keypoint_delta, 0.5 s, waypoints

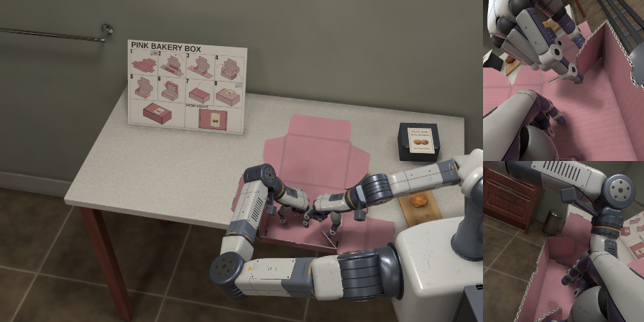R 145 1460 1132, -27 95 -14, -90 -20 38, 34, tips 15 13 125, 15 80 126, 6 44 74, -10 40 66, -21 39 59. L 85 1522 1212, -2 100 1, -100 -2 -10, 29, tips 15 -16 124, 15 -77 125, 6 -44 74, -10 -40 66, -21 -39 60. Camera 1540, -4 72 69, 100 5 0

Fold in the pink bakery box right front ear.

R470520480496497495502498484t501503500i500500500m500500500r500500500l500500500 L503512501488497495497501497t500500500i499492501m500500500r499500500l501500500
